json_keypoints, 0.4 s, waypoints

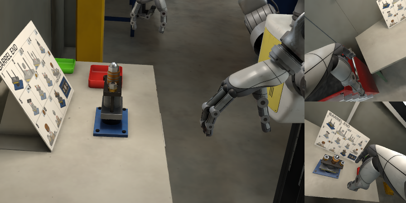R 519 -80 323, 0 0 -100, 94 -33 1, 46, tips 12 8 134, 16 94 136, 6 47 80, -11 44 71. L 417 531 319, 0 0 -100, -100 0 0, 104, tips 9 10 133, 25 -112 135, 7 -113 135, -11 -113 131. Base. Camera 725 1292 750, -16 -88 -44, -99 13 8
{"right": {"points": [518.8, -79.5, 443.5, 488.0, -68.9, 323.3, 550.6, -91.1, 323.6], "thumb": [11.6, 7.9, 134.1], "index": [16.2, 93.8, 135.6], "middle": [6.5, 47.3, 80.1], "ring": [-10.9, 43.7, 70.9]}, "left": {"points": [417.2, 531.1, 439.1, 355.2, 530.9, 319.3, 478.9, 530.9, 319.0], "thumb": [8.8, 9.9, 133.1], "index": [24.9, -112.5, 134.8], "middle": [6.5, -112.6, 135.3], "ring": [-11.4, -113.3, 131.3]}, "base": [0.0, 0.0, 0.000]}

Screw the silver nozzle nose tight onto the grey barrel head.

{"done": true}
